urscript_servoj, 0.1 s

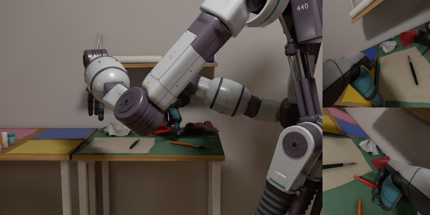R joints 25 15 -33 111 -10 -89 52, 604 -84 805, 0 -1 -100, 95 -32 0, 0, tips 24 43 133, 28 69 135, 9 55 79. L joints 37 34 -19 103 43 -74 -3, 706 245 913, 1 0 -100, -89 46 -1, 119, tips 21 13 152, 30 -130 154, 6 -130 154. Torso joints 540. Base. Camera -784 1398 1202, 69 -71 -14, -72 -70 -1
servoj([0.4288, 0.2702, -0.5730, 1.9340, -0.1808, -1.5574, 0.9024]) # right
rq_move(255) # right
set_thumb([0.024, 0.043, 0.133]) # right
set_index([0.028, 0.069, 0.135]) # right
set_middle([0.009, 0.055, 0.079]) # right
servoj([0.6390, 0.5899, -0.3258, 1.7891, 0.7516, -1.2983, -0.0571]) # left
rq_move(0) # left
set_thumb([0.021, 0.013, 0.152]) # left
set_index([0.030, -0.130, 0.154]) # left
set_middle([0.006, -0.130, 0.154]) # left
set_torso([0.540])
set_base([0.000, 0.000, 0.0000])

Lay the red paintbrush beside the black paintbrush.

servoj([0.4622, 0.2697, -0.5973, 1.9107, -0.1269, -1.5084, 0.8321]) # right
rq_move(254) # right
set_thumb([0.026, 0.046, 0.132]) # right
set_index([0.028, 0.065, 0.133]) # right
set_middle([0.009, 0.056, 0.079]) # right
set_base([0.000, 0.000, 0.0002])
